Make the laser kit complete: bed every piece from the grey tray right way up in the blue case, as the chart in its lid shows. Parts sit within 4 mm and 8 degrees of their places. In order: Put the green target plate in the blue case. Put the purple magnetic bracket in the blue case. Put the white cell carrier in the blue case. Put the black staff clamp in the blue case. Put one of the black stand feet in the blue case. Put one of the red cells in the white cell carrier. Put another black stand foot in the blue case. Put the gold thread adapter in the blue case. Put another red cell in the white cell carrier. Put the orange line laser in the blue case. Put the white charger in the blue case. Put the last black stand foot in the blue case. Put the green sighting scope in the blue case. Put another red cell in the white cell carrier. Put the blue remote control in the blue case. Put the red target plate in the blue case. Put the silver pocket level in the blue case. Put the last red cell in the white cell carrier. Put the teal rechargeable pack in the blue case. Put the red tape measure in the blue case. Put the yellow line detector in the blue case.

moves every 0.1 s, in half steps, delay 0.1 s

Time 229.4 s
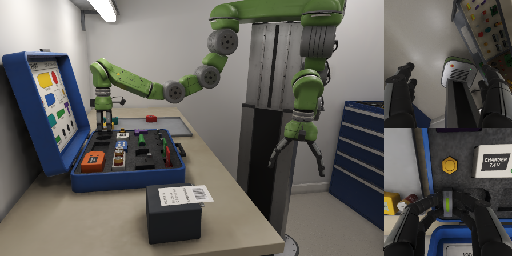C515 R411575521500600501523501403015t519484647i518515647m482516646r482484647e481534544 L586577443500600500407500537126t518574647i518426647m482426647r482574647e618541508

R504496501t500498499i500503500m500502499r500498499
R504486501t500497499i500505500m500503500r500496499
R502474501r500497500
R500462506500504500500i500503500
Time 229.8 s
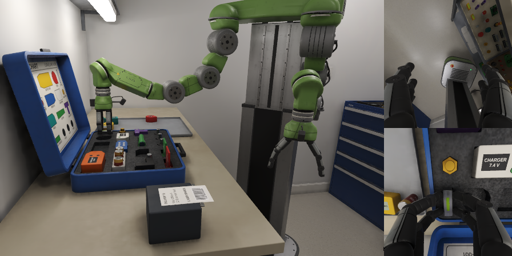C515 R411573521500600501523501403022t519481646i518519647m482518646r482481646e481533544 L586577443500600500407500537126t518574647i518426647m482426647r482574647e618541508

R498452516500510500500t500499501r500499501
R491456537500524500500m500501501
R483468560500536500500
R474490578500548500500
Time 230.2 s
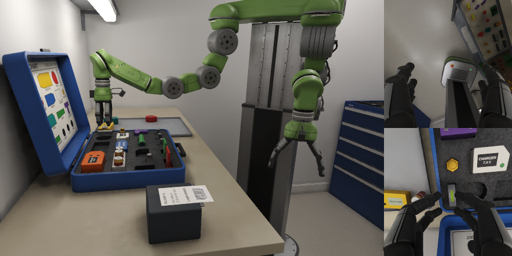C515 R409564527500600501510501400025t519480647i518521647m482520646r482480646e479528547 L586577443500600500407500537126t518574647i518426647m482426647r482574647e618541508

R471512585500554500500
R478524573500544500500
R485528554500532500500
R494524530500518500500
